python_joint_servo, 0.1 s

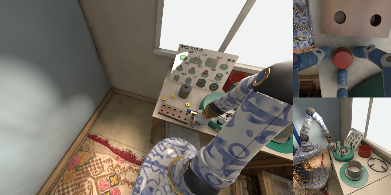R joints 14 25 2 136 19 18 0, 379 -44 818, 7 10 -99, 86 -51 1, 41, tips 0 -28 146, 25 14 147, -25 15 146. Torso joints 500. Base. Camera -5 173 1520, 55 18 -81, 32 -95 0
arm.servo_j([0.249, 0.434, 0.032, 2.368, 0.327, 0.312, 0.006])
arm.gripper.move(0.041)
arm.move_thumb(0.000, -0.028, 0.146)
arm.move_index(0.025, 0.014, 0.147)
arm.move_middle(-0.025, 0.015, 0.146)
torso.move(0.500)
base.move(0.000, 0.000, 0.000)

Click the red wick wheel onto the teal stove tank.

arm.servo_j([0.248, 0.437, 0.032, 2.365, 0.327, 0.312, 0.007])
arm.gripper.move(0.034)
arm.move_thumb(0.000, -0.024, 0.146)
arm.move_index(0.021, 0.012, 0.147)
arm.move_middle(-0.021, 0.012, 0.146)
